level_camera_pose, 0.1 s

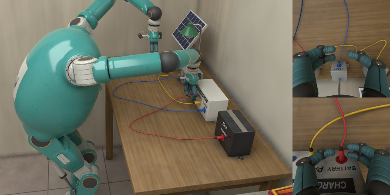R 271 915 1581, 5 100 1, -23 0 97, 27, tips 0 -23 130, 12 21 131, -12 21 130. L 71 779 1770, 1 100 0, -10 0 99, 26, tips 0 22 130, 12 -21 130, -12 -21 131. Base. Camera 952, 2 51 86, 100 -5 0
R568729645505600501477500597027t500500500i500500500m500500500 L518695692501600500490500599026t500500500i500500500m500500500 B500500500

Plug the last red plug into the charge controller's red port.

R565724645505600501477500597026t500499499
